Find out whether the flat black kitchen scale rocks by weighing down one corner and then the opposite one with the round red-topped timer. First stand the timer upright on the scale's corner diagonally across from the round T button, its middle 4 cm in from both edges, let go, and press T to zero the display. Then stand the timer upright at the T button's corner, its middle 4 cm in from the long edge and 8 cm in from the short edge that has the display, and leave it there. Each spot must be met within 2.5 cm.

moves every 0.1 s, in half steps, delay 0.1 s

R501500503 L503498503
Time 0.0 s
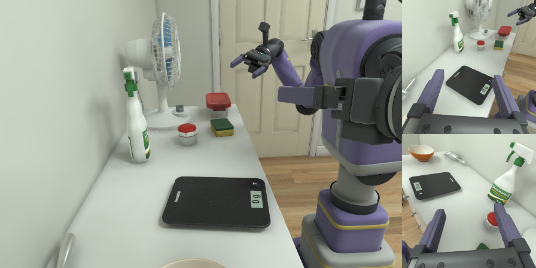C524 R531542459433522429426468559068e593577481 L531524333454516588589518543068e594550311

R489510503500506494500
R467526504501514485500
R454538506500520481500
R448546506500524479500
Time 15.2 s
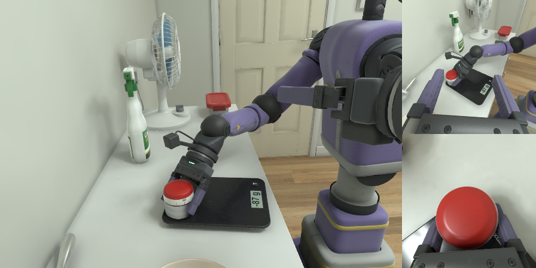C524 R484592367452566442423501564061e546564436 L531524333454516588589518543068e594550311

R537448522499498502500
R560462541500496500500
R581486554500494500500
R590498559500492500500
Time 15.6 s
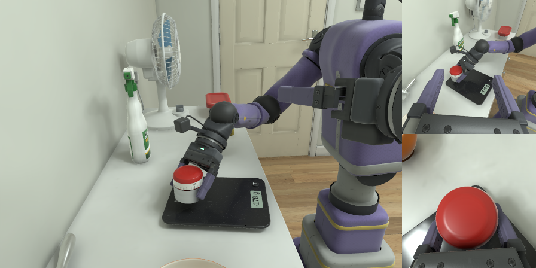C524 R491585372453566441422500563061e548568443 L531524333455516588589518543068e594550311

R589504556500492500500
R575518547500494500500
R556530535502494501500
R532532519
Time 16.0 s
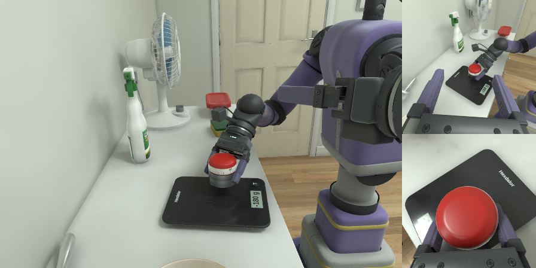C524 R510586384455565439419500559061e558576458 L531524333455516588589518543068e594550311

R512528508
R503516503
hold
hold
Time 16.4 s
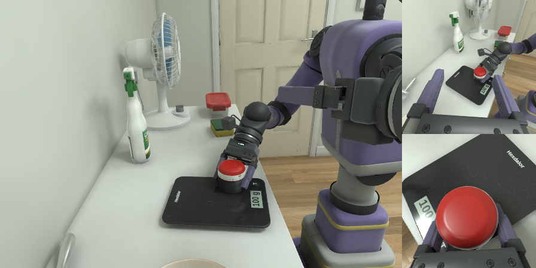C524 R513592386456565438418499558061e562577461 L531524333454516588589518543068e594550311

R503502503500500500510
hold
hold
R502498501
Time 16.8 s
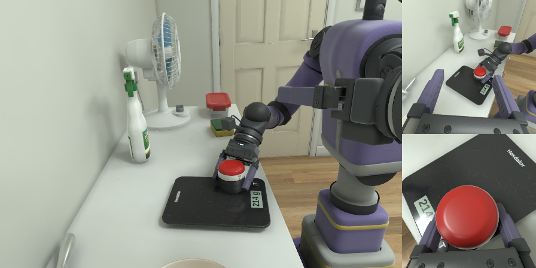C524 R514592386456565438418500558068e562578462 L531524333454516588589518543068e594550311

R504482506
R512456516
R517432525
R520418530
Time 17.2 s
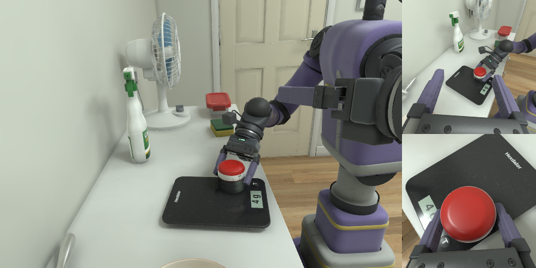C524 R514589387456565438418500558068e561577463 L531524333454516588589518543068e594550311

R521416540
R520424555
R517438558
R515452551
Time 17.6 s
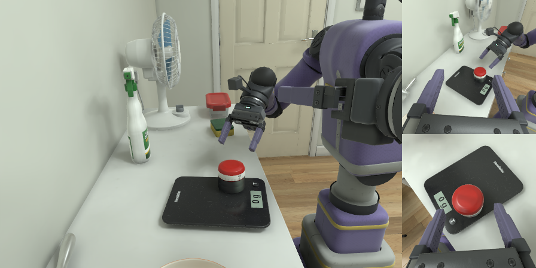C524 R519570396456565438418499558068e557572468 L531524333455516588589518543068e594550311

R512468535
hold
hold
R501498503
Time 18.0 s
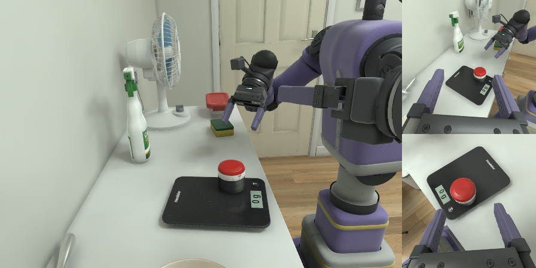C524 R521563404456565438418499558068e556568473 L531524333454516588589518543068e594550311

hold
hold
hold
hold
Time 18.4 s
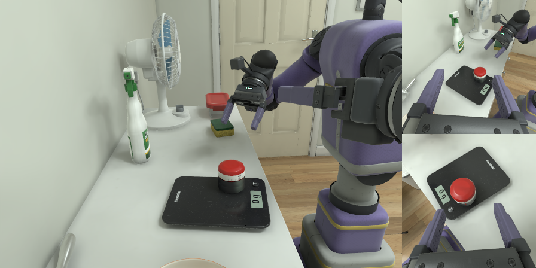C524 R521563404456565438418499558068e556568473 L531524333454516588589518543068e594550311

hold
hold
hold
hold
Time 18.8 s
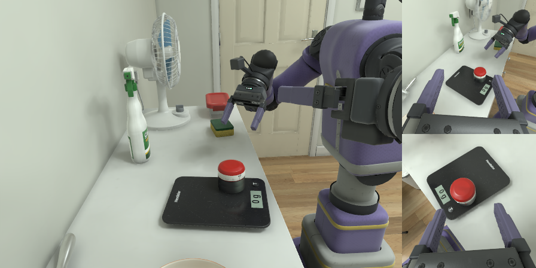C524 R521563404456565438418500558068e556568473 L531524333454516588589518543068e594550311

hold
hold
hold
hold
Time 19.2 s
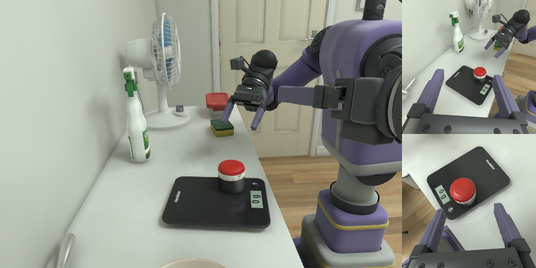C524 R521563404456565438418500558068e556568473 L531524333454516588589518543068e594550311

done
